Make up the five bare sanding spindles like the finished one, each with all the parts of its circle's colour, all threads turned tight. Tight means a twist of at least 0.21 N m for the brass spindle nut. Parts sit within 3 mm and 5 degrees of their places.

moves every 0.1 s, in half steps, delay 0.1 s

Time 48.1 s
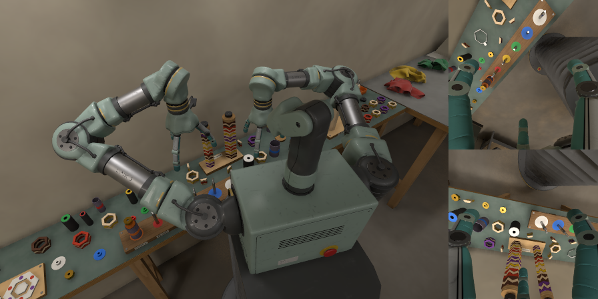C544 R520658429500600500402500479142t500418647i571541647m429541647e586614445 L458635396500600500598500522142t500582647i571459647m429459647e399599368

R502498498 L504498498
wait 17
R506498499t500501500i499500500m501500500 L500498500t500499500i499500500m501501500
R518502502t500509500i492496500m508496500 L492508505500494500500t500491500i492505500m508505500
R535508508t500512500i490494500m510494500 L479522514500486500500t500488500i490506500m510506500
R560518516t500511500i491494500m509494500 L465542526500474500500t500489500i490506500m510505500
R579524522t500508499i491495499m509495499 L450558538500464502500t500492500i491505500m510505500
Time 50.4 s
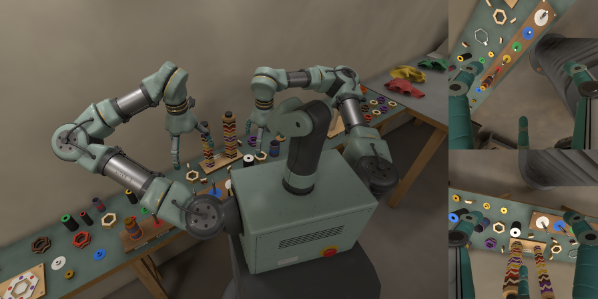C544 R522659429500600500402500479131t500426647i563537647m437537647e589614445 L457636397500600500597500524131t500574647i564463647m436463647e398600367

R599530528t500506500i491495500m509495500 L435572549500456502500t500494500i490506500m510505500
R614534532t500505500i491495500m509495500 L426582556500450502500t500495500i490505500m509506500
R622538533t500506500i490494500m510494500 L418588559500446500500t500495500i490505500m509506500
R624538533t500507500i490494500m510494500 L418590559502444500500t500493500i490506500m510506500
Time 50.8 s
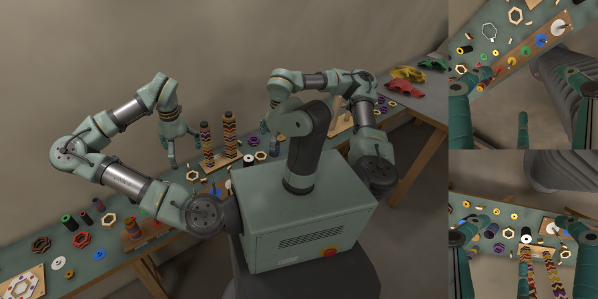C544 R537664434500600500402500479108t500436647i553531647m447531647e605618443 L447648405500600499589500546107t500564647i552470647m448470647e394609364

R624538533t500508500i490494500m510494500 L421586555502448502500t500492500i490506500m510506500
R624540535t500508500i490494497m510494497 L429578550502452502500t500491500i490506498m510506498
R624540535t500508500i490494494m510494494 L442562540500462502500t500492500i490506493m510506493
R624540535t500508500i490494491m510494491 L457546531500470502500t500492500i490506489m510506489
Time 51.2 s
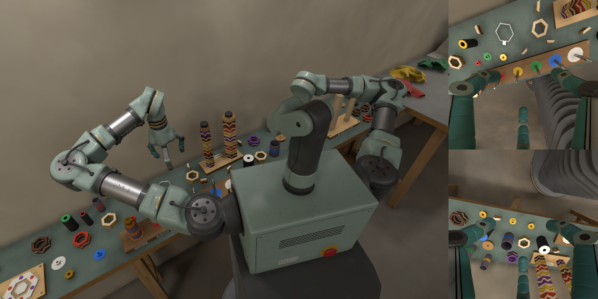C544 R558671440500600500402500479083t500445647i540523646m460523646e627623434 L433663415500600500570500571083t500555647i540477646m460477646e390618361

R624538535t500509499i495497494m505497494 L476526517t500492499i490506488m511506488
R624538535t500512494i497499496m503499496 L489510507502492502500t500489493i490506492m510505492
R624538535t500512490 Lt500488490i495503496m505503496
R624538535t500509499i491495496m509495496 Lt500487488m503502499
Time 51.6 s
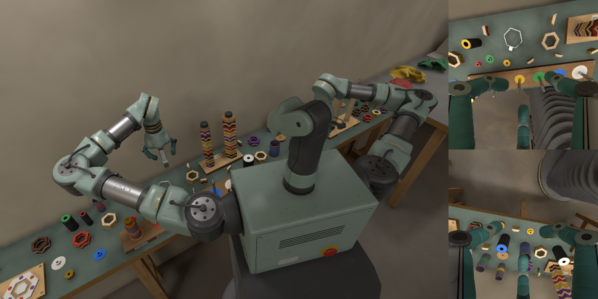C544 R579678447500600500402500479060t500457645i531518638m469518638e644627422 L427669419500600500560500580054t500544645i527485634m473485634e390622360

R624538535t500499501i500500499m500500499 Lt500488492i497502500m503502500
R624538535t500501497i501500500m499500500 Lt500491496
R622540535t500509495i493495497m507495497 Lt500497501i497502499m503502499
R622540535t500500498i503501501m497501501 Lt500496499i487507492m513507492
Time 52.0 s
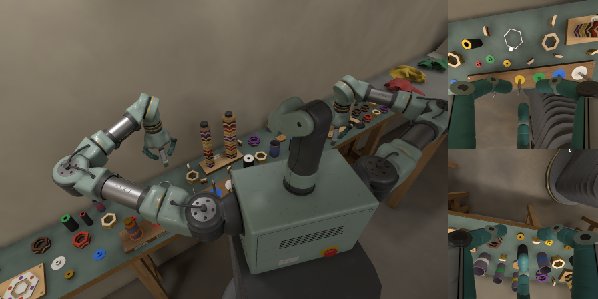C544 R600685453500600500402500479052t500463641i528517636m472517636e655630410 L427669419500600500560500580038t500528633i523487633m477487633e390622360

R622538535t500498498 Lt500502499i500499500m500499500
R622538535t500496499 Lt500498498i502499501m498499501
R622538535 Lt500499500i506497504m494497504
R622538533i501501500m499501500
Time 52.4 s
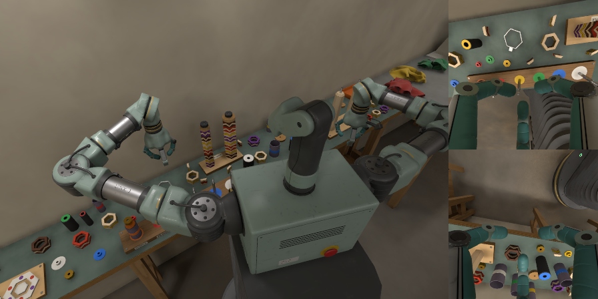C544 R621692460500600500402500479054t500465637i530517637m470517637e661632402 L427669419500600500560500580031t500527633i519489631m481489631e390622360

R614534532 Lm498499501
R601530527
R583524523
R562518516
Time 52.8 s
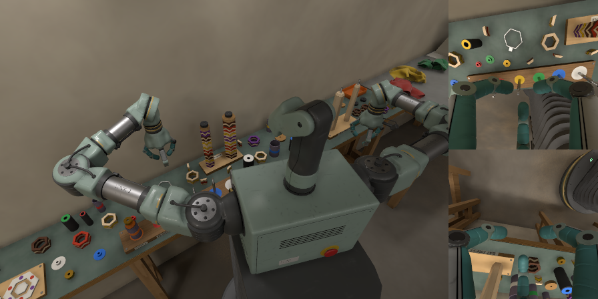C544 R641699465500600500402500479055t500465637i531518637m469518637e663634399 L427669419500600500560500580034t500525633i521488633m478488633e390622360

R537510510
hold
hold
hold
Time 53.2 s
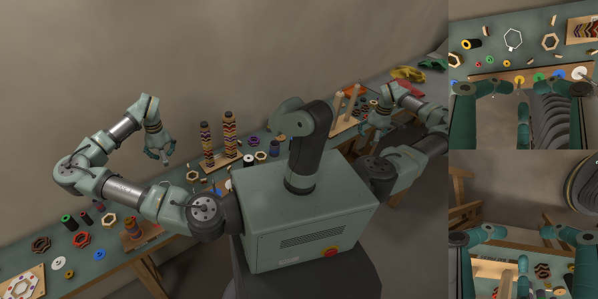C544 R649702468500600500402500479055t500465637i531518637m469518637e662635399 L427669419500600500560500580034t500525633i522488633m478487633e390622360

hold
hold
R498496496
R498494496 L500496496
hold
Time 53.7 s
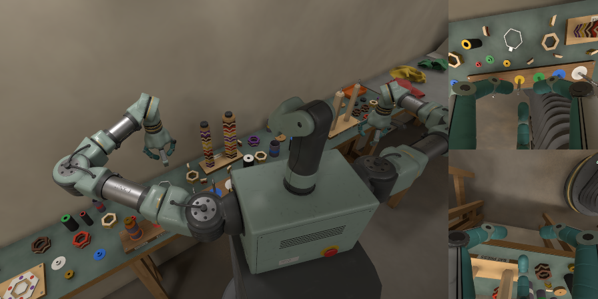C544 R649702468500600500402500479055t500465637i531518637m469518637e662635399 L427669419500600500560500580034t500525633i522488633m478487633e390622360

R498494496
hold
hold
R500496498
hold
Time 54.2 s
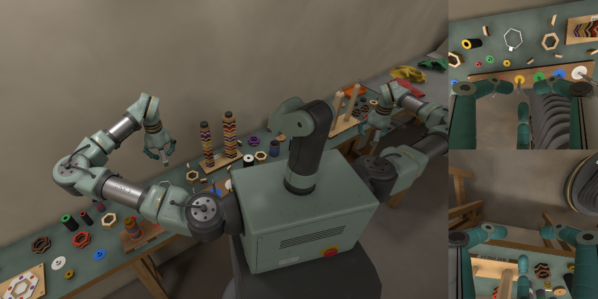C544 R649701468500600500402500479055t500465637i531518637m469518637e663634399 L427669419500600500560500580034t500525633i522488633m478487633e390622360

B500503504
B500512517
B499525534
B498537550
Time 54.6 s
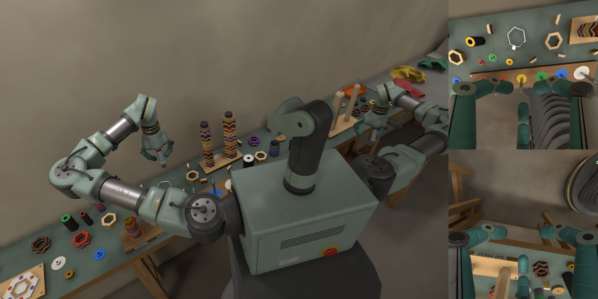C544 R643702471499600500403499476055t500465637i531518637m469518637e660634400 L423668416499600500557501582034t500525633i522488633m478487633e388622357

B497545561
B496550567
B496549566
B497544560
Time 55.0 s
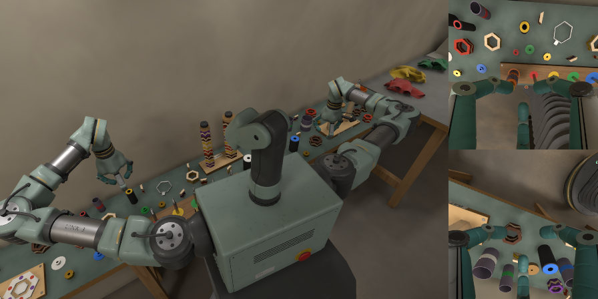C544 R596700482501600500409501459055t500465637i531518637m469518637e630634415 L390670388500600500542500591034t500525633i522488633m478487633e369622327

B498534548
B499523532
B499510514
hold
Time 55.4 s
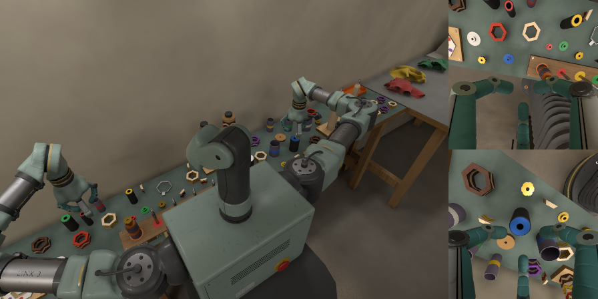C544 R566700485501600500415501448055t500465637i531518637m469518637e603634424 L372669366500600500530500595034t500525633i522488633m478487633e357621300

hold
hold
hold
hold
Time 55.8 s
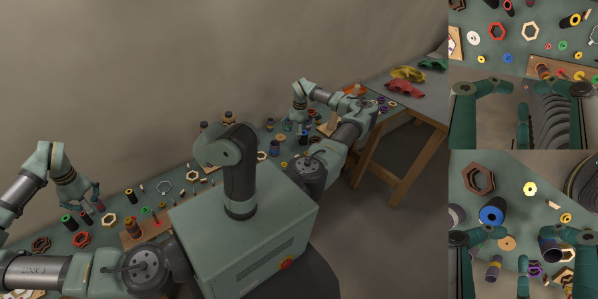C544 R567702486500600500415500448055t500465637i531518637m469518637e602634424 L374669368499600500530500595034t500525633i522488633m478487633e357622299

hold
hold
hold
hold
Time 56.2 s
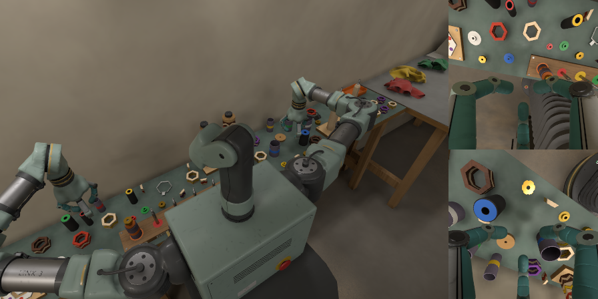C544 R566701485500600500415500448055t500465637i531518637m469518637e602634424 L373669367500600500530500595034t500525633i522488633m478487633e357622299

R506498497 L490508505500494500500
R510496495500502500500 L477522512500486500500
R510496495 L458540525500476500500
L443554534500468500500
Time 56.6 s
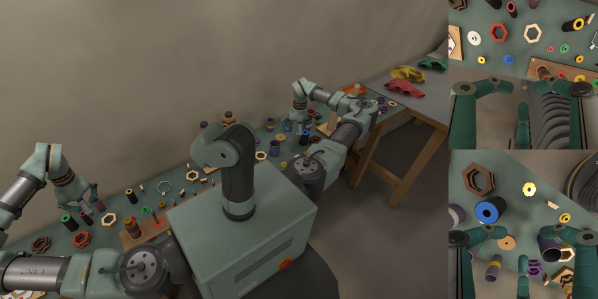C544 R568701485500600500414500448055t500465637i531518637m469518637e603634424 L371671369500600500526500597034t500525633i522488633m478487633e357622300

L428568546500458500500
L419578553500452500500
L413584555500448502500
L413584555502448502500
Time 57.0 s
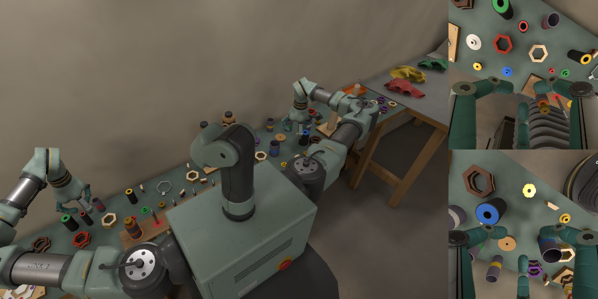C544 R568701485500600500414500449055t500465637i531518637m469518637e603634424 L359683377501600499502501600034t500525633i522488633m478487633e356627305

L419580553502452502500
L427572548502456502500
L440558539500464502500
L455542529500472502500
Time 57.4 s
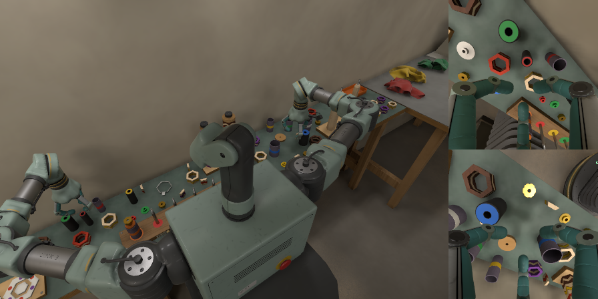C544 R568701485500600500414500449055t500465637i531518637m469518637e603634424 L345697386500600499474501597034t500525633i522488633m478487633e357635315

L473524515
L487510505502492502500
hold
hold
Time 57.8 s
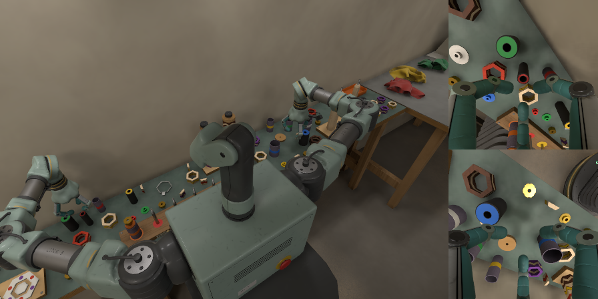C544 R568701485500600500414500449055t500465637i531518637m469518637e603634424 L341701389500600499465501594034t500525633i522488633m478487633e359638321

hold
hold
R511498505 L500512498
R524498516 L498530498
R543496528 L500552498
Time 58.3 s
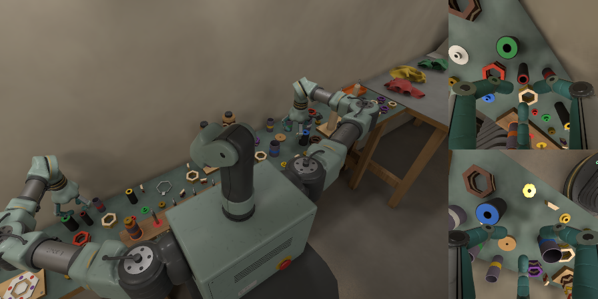C544 R568701485500600500414500449055t500465637i531518637m469518637e603634424 L340702389500600500464500593034t500525633i522488633m478487633e359638321

R558498538 L500564498
R567512545 L502562498
R565530543 L500552496t500495500i496502500m504502500
R547552529 L500530496t500494500
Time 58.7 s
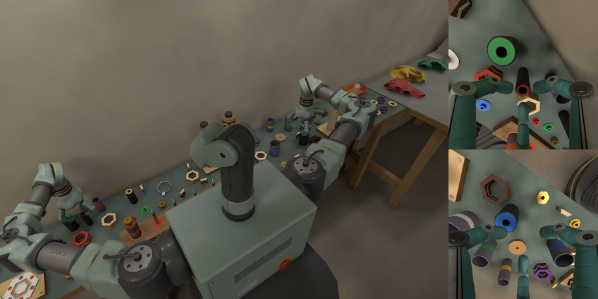C544 R577702491500600500414500449055t500465637i531518637m469518637e601635425 L340711389500600500464500593034t500525633i522488633m478487633e359644322

R524564514 L500514498i495503500m505503500
R508562501 Lt500496500i495503500m505503500
R500550498 Lt500497500m505503500
R500528498 Lt500501499i499501499m501500499
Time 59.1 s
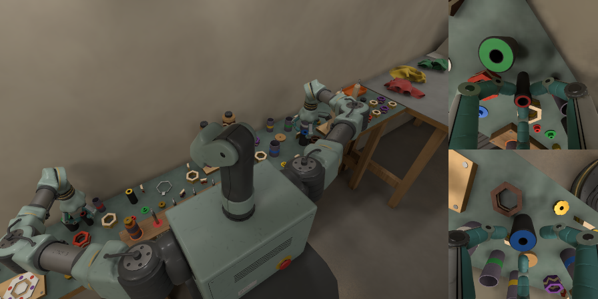C544 R583712495500600499414500449055t500465637i531518637m469518637e598638428 L340716389500600500464500593023t500519633i517490633m483490633e360646322

Lt500499498i496502497m504502497
Lt500496497i492504495m507504495
Rt500502498i496498496m504498496 Lt500494496i491505494m509505494
Rt500505496i496497496
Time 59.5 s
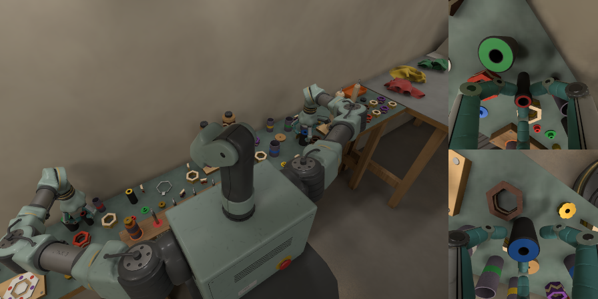C544 R583716496500600500414500449055t500465637i531518637m469518637e598640428 L340716389500600500464500593021t500519632i516491632m484491632e360646322

Ri496497497m504497497 Lm507504495
Ri496498499m504498499
Rt500501499m503498499 Lm507504496
Ri495497500
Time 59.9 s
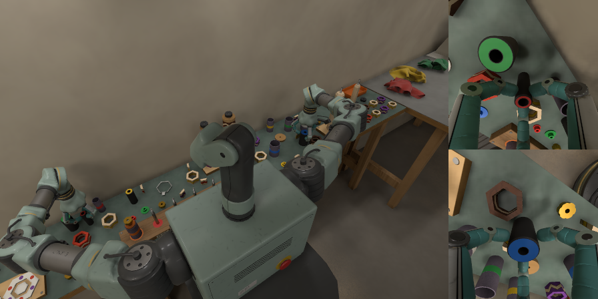C544 R583716496500600500414500449045t500469633i526515633m474515633e598640428 L340716389500600500464500593020t500518631i515492632m485491631e360646322

Rt500502500i499500500m500500499
hold
Rt500498501i498499499m502500500
Rt500500499i494496497m506497498
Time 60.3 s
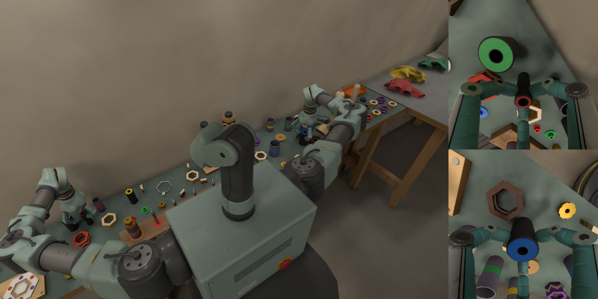C544 R583716496500600500414500449043t500470633i525514633m474515633e598640428 L340716389500600500464500593020t500518631i515492632m485491632e360646322

Rt500504498i491494495m509495496
Rt500506497i489494494m510494495
hold
R500496496i491496496m509496496
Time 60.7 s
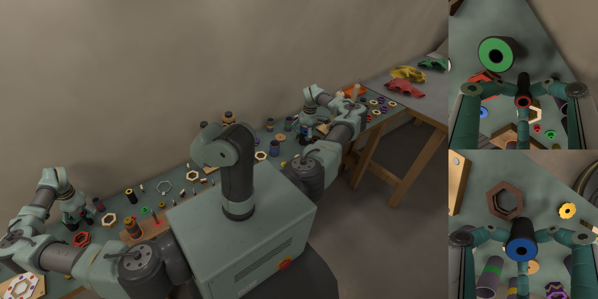C544 R583716496500600500414500449040t500470633i523512632m476513632e598640428 L340716389500600500464500593020t500518631i515492632m485491632e360646322

hold
hold
hold
R500478498 L500482496
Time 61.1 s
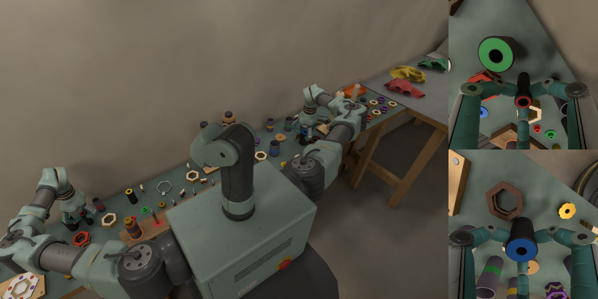C544 R583716495500600500414500449040t500470632i523512632m476513632e598640428 L340716389500600500464500593020t500518631i515492632m485491632e360646322

R500458496 L500462496
R498428496 L502436498
R495404494 L506416495
R482386486 L524400495
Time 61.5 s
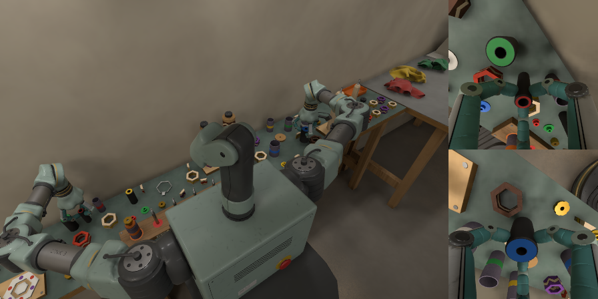C544 R583709495500600500414500449040t500470632i523512632m476513632e599638427 L340709389500600500464500593020t500518631i515492632m485491632e359643321

R465378474 L546394493
R441390456 L576404492
R419408442 L599422489
R402436430 L617444488
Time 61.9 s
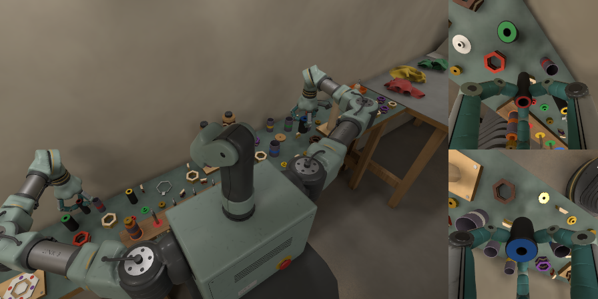C544 R576690491500600500414500449040t500470632i523512632m476513632e602632425 L349693389499600500464500593020t500518631i515492632m485491632e358635318

R391456423 L626458489
R387472420 L629470488
R385480418 L631474488
R385486418e476492519 L631478486t500496498i492505495m507505495
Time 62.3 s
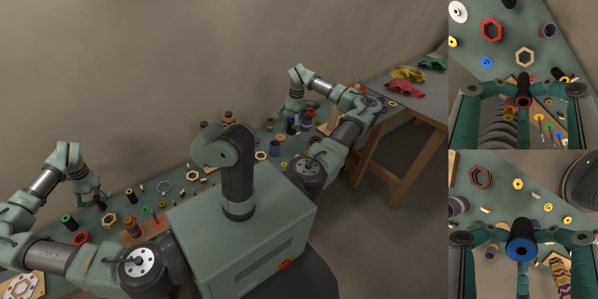C544 R558683479501600501414501449040t500470632i523512632m476513632e603631424 L370686387499600500464500593020t500518631i515492632m485491632e358632317

R384488416 L631478486
R384488416 L631480486
R384488416 L629480488
R385488418 L622480489
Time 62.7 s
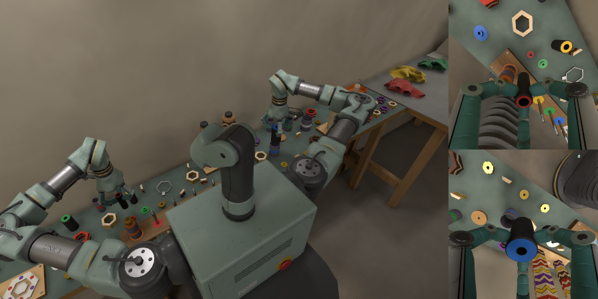C544 R539681465501600500414501449040t500470632i523512632m476513632e599630427 L392682385499600500464500593020t500519632i515492632m485492631e359631323

R385486418 L610482490t500496498i494504496m506504497
R385488418 L589484490t500497499i495503497m504503498
R385488418 L567488491
R384488416500498500500 L539492492
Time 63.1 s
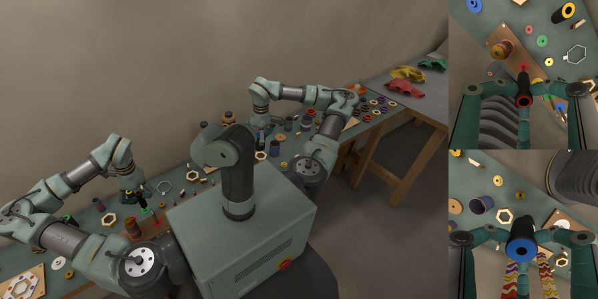C544 R519680451500600500414501449040t500470632i523512632m476513632e589629435 L410680384499600500464500593020t500519632i515492632m484492632e362632333

R386490416500496500500
R384492416500492500500
R386494416498490500500e370500540
R384494416498488502500
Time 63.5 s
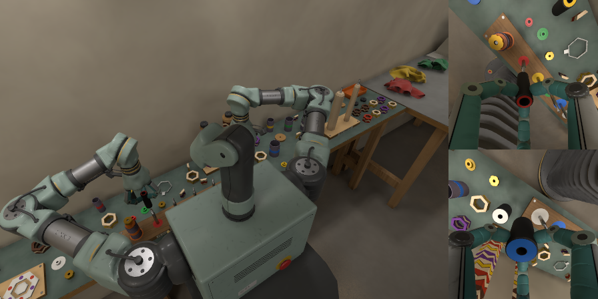C544 R499679438501600501416501446040t500470632i523512632m476513632e571630443 L414679383499600500464500593020t500519632i515492632m484492632e364632336

R387496418500486502500
R393498423500484502500 L502496498
R404500428500484500500
R423500440500486500500
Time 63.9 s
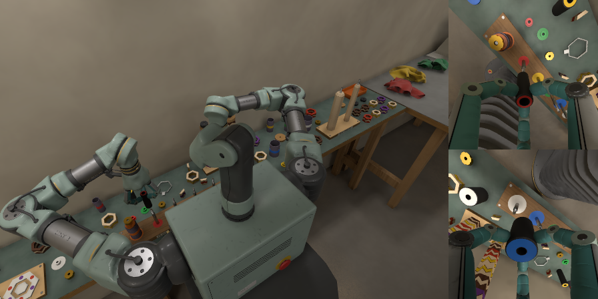C544 R480679424500600500420501440040t500470632i523512632m476513632e547630448 L414679383500600500464500593020t500519632i515492632m484492632e363632336

R443500454500490500500
R467500471500494502500
hold
hold
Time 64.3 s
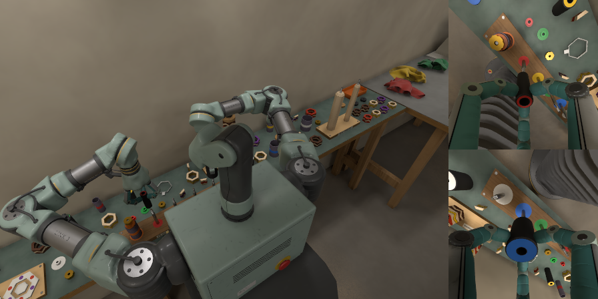C544 R470679417501600501424501435040t500470632i523512632m476513632e532630448 L414679383500600500464500593020t500519632i515492632m484492632e364632336

R502496500
Lt500496498i496503498
hold
hold
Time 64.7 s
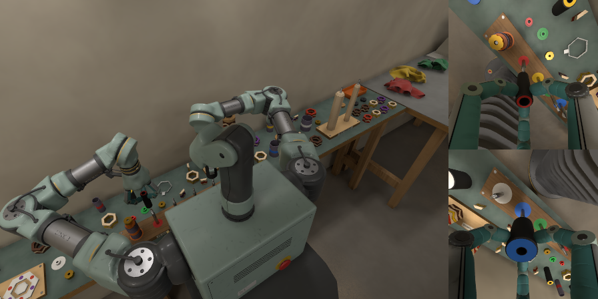C544 R470679417500600500424500435040t500470632i523512632m476513632e532631448 L414679383500600500464500593020t500519632i515492632m484492632e364632336

hold
hold
R504498500
hold
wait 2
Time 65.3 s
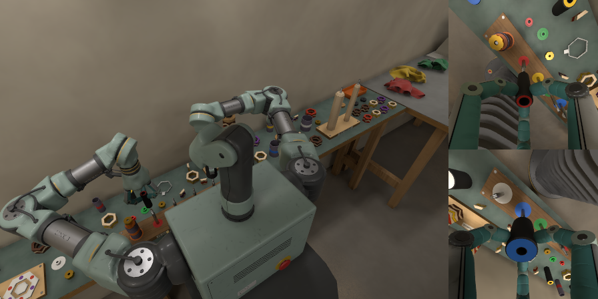C544 R470679417500600500424500435040t500470632i523512632m476513632e532631448 L414679383500600500464500593020t500519632i516492632m484492632e364632336

R502512498 L502512500
R502526496 L502528500
R502540496 L502542500
R502544498m510497495 L502546498
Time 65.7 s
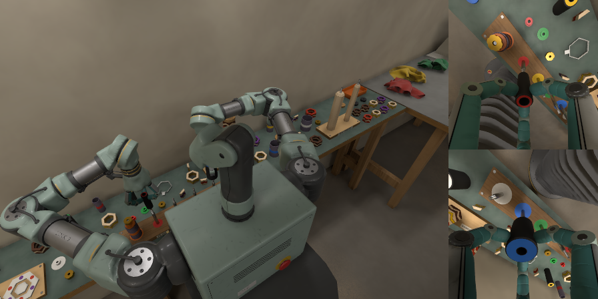C544 R470682417500600500424500435040t500470632i523512632m476513632e532632448 L414682384500600500464500593020t500519632i516492632m484492632e364633336

R502548498 L502546498
R502550498 L504548498e502542498
R502554498 L504554498
R500562498 L504564496
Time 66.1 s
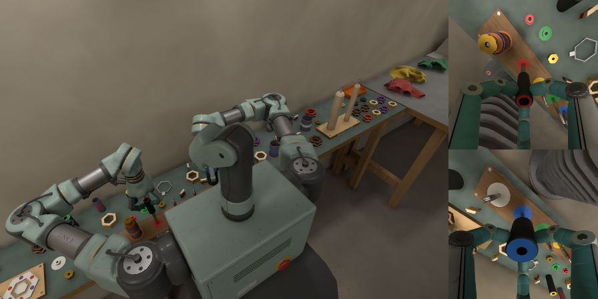C544 R470691417500600500424500435040t500470632i523512632m476514632e532638448 L414691384500600500464500593021t500519632i516492632m484492632e364639336

R502576498 L502576496
R502584498 L502584498
R502576500 L502576498
R502560500 L502560498
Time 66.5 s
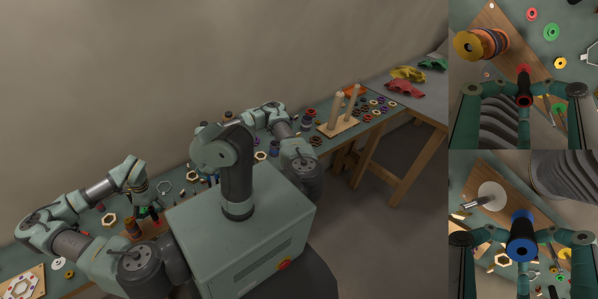C544 R470704417500600500424500435039t500470632i523512632m476514632e533646447 L414704383500600500464500593021t500519632i516492632m484492632e364647335

R502534498 L502534498
R502514498
L502502498
hold
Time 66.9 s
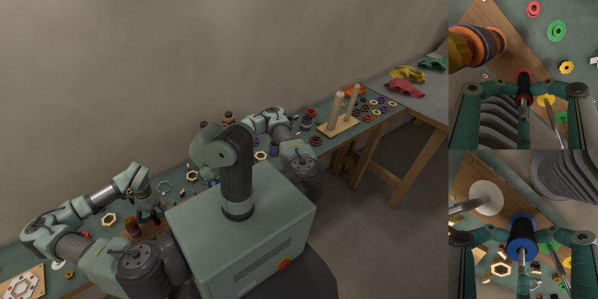C544 R470710417500600500424500435039t500470632i523512632m476514632e534651446 L414710383500600500464500593021t500519632i516492632m484492632e365652334

hold
R502498498t500502499i495498498m504498498 L502498498t500498498i497502498m503502498
Rt500499500i499500500m501500500 Lt500500501i499500500m501500500
Rt500498500i501501500m499501500 Lt500501500i501499500m499499500
Rt500497500i502501500m498501500 Lt500503500i502499500m497499500
Rt500497500i503502500m497502501 Lt500504500i503498500m496498500
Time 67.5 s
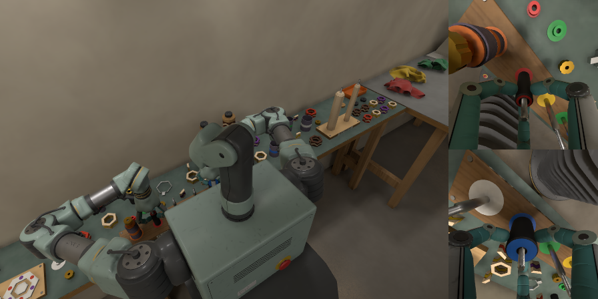C544 R470710417500600500424500435043t500469632i524513633m475515632e534652446 L414710383500600500464500593023t500521633i517492633m483491633e365652334

Rt500496504i506504503m496503504 Li503498500
Rt500498503m497502503 Li503498500m498498500
Ri503502502 Li502498500
Rt500501500
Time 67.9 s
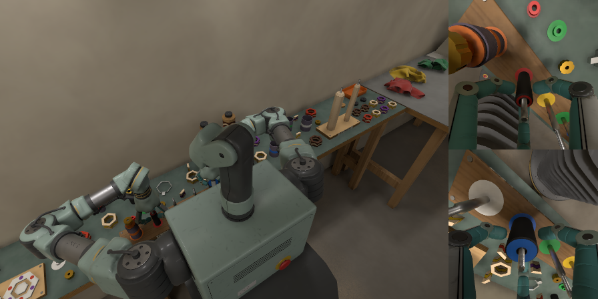C544 R470710417500600500424500435053t500465635i530517635m471517635e534652446 L414710383500600500464500593031t500524633i520489633m480489632e365652334

Lm500499500
R500490498 L502488500
R500474498i500501500 L502472500
R500448498 L502446500t500504500i503498500m496498500
R502424500 L502420498
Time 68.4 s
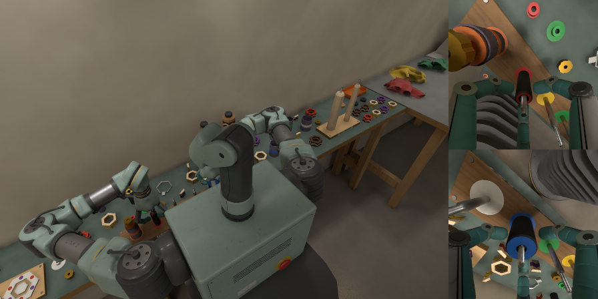C544 R470708417500600500424500435052t500466635i530517635m471517635e534651446 L414708383500600500464500593032t500525633i521488633m479488632e365651334

R515412510t500496505i504502505m496502505 L482408504500490500500i503498500m497498500
R535416530t500497504 L451410515500474500500
R560434556 L416434527500456500500
R580460576 L391464536500442500500
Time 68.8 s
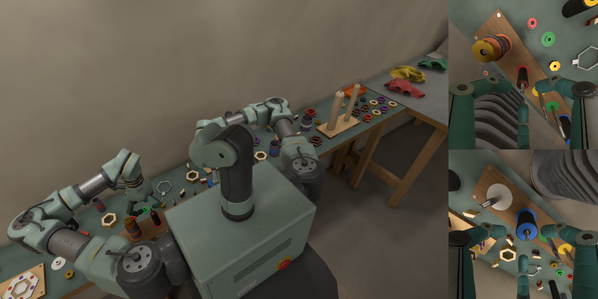C544 R473695420500600501424500435060t500463639i533519640m467519640e536642448 L409694385500600500457500590040t500528633i524486633m476486633e363643334

R592482587 L377492539500434500500
R596498592 L371510540500432500500
R598510592t500499501 L370520540500430500500
R596520592 L370524540500432502500
